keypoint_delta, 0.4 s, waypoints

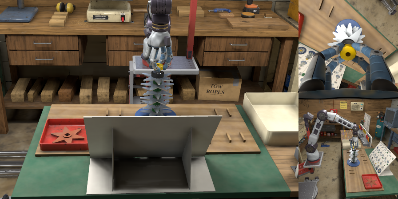R 55 591 1411, 0 100 0, 76 0 65, 16, tips 19 -16 145, 18 16 145, -18 14 145, -18 -15 145. Base. Camera 844, 1 47 89, 100 -3 0

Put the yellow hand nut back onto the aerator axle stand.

R501500501508500526494500470t498522489i503467481m503472485r503531483 B500500500
